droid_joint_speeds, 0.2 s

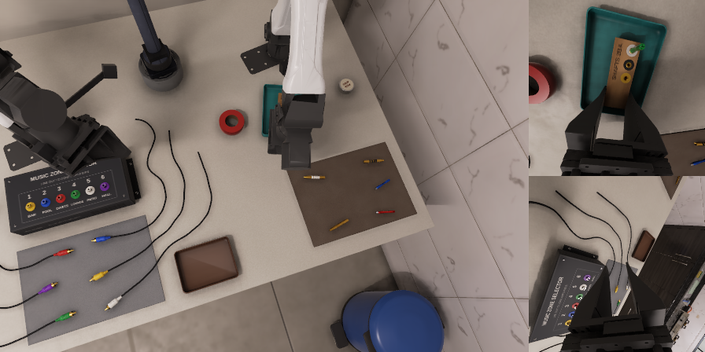R joints 32 -43 132 56 91 88, 227 -146 159, 49 29 -82, 67 47 57, 30. L joints 26 14 116 63 90 -4, 253 211 18, -20 10 -97, 49 87 -1, 34. Camera 559 -65 811, -24 20 -95, 46 89 7

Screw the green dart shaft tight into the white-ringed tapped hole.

[0.00, 0.00, 0.00, 0.00, 0.00, 0.00, 0.60, 0.00, 0.01, 0.02, -0.03, 0.00, 0.00, 0.56]
